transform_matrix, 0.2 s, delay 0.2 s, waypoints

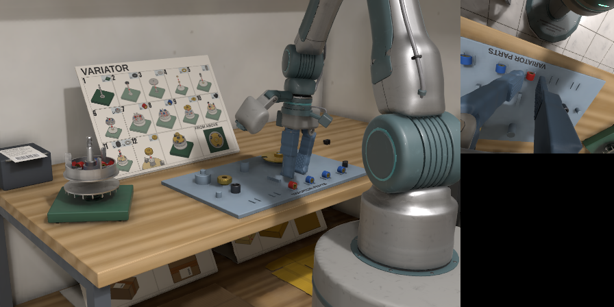R 409 -139 55, 0 12 -99, 0 99 12, 25. Base. Camera -404 795 460, 71 -65 -28, -68 -74 1
matrix: -1.000 0.004 -0.002 0.409 0.004 0.993 0.115 -0.139 0.002 0.115 -0.993 0.055; gripper: 0.025
base: 0.000 0.000 0.000

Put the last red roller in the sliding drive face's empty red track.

matrix: -0.998 0.062 0.004 0.408 0.062 0.991 0.116 -0.140 0.003 0.116 -0.993 0.040
